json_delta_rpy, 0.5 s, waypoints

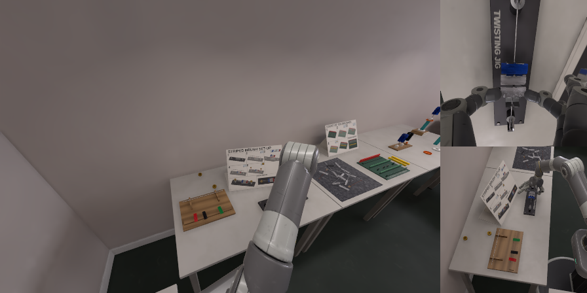R 380 -576 51, 12 -1 -99, 99 -12 12, 41, tips 0 -34 158, 30 106 171, 0 30 160, -30 105 171. Camera 19 116 850, 75 -38 -55, -45 -89 0

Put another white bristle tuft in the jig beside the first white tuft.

{"arm": {"position": {"x": 0.1, "y": -0.2, "z": -8.0}, "rotation": {"roll": 0.1, "pitch": -0.1, "yaw": 0.0}, "grip": 0.17, "thumb": {"thumb_x": 0.0, "thumb_y": 1.5, "thumb_z": 0.0}, "index": {"index_x": 0.0, "index_y": 0.1, "index_z": -0.4}, "middle": {"middle_x": 0.0, "middle_y": -3.5, "middle_z": -1.3}, "ring": {"ring_x": 0.0, "ring_y": 0.5, "ring_z": -0.5}}}
